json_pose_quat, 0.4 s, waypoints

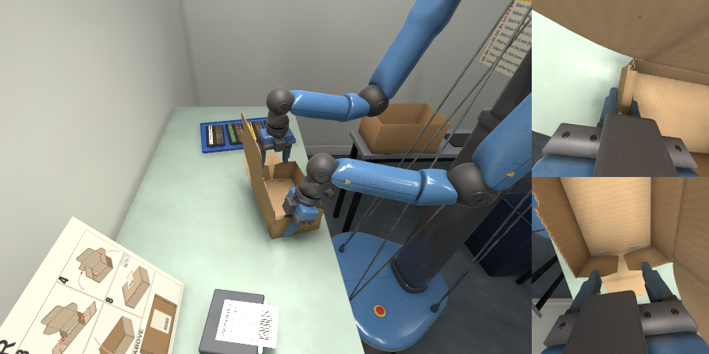R 526 -137 94, 3 -8 -100, 98 18 1, 71. L 513 98 25, 31 5 -95, 18 -98 1, 14. Base. Camera 639 563 635, -9 -75 -65, -99 11 2
{"right": {"position": [0.526, -0.137, 0.094], "rotation": [0.036, 0.640, 0.767, -0.024], "gripper": 0.071}, "left": {"position": [0.513, 0.098, 0.025], "rotation": [0.012, -0.983, -0.087, -0.161], "gripper": 0.014}, "base": [0.000, 0.000, 0.000]}

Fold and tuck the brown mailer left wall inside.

{"right": {"position": [0.525, -0.137, 0.088], "rotation": [0.034, 0.640, 0.767, -0.027], "gripper": 0.072}, "left": {"position": [0.513, 0.098, 0.038], "rotation": [0.023, -0.983, -0.085, -0.159], "gripper": 0.007}}
